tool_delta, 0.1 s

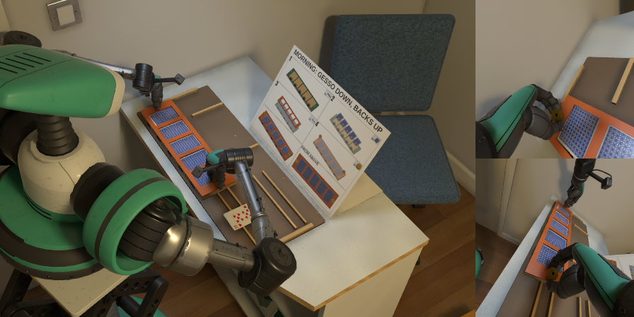R -45 1273 1058, 0 100 0, -41 0 91, 20, tips 14 29 124, 24 64 125, 7 64 126, -9 40 59, -21 40 53. L -244 1272 1377, 0 100 0, 3 0 -100, 20, tips 15 -29 124, 25 -64 126, 6 -64 125, -10 -40 59, -21 -40 53. Base. Camera 2099, 1 74 67, 100 -1 0

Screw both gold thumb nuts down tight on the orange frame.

R501500500500500554485t503513497i499494498m500493498r500501499l500501499 L499501500499501553485t501487496i498510497m500506498r500500499l500499499 B500500500
